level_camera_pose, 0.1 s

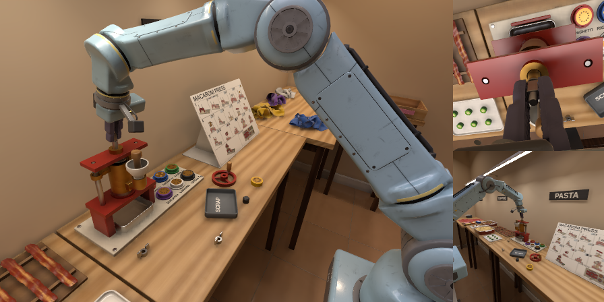R -253 261 514, -23 96 13, 48 -1 88, 9. Base. Camera 528, 3 48 87, 100 -7 0
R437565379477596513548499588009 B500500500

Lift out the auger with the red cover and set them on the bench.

R437557379477596513548499588000
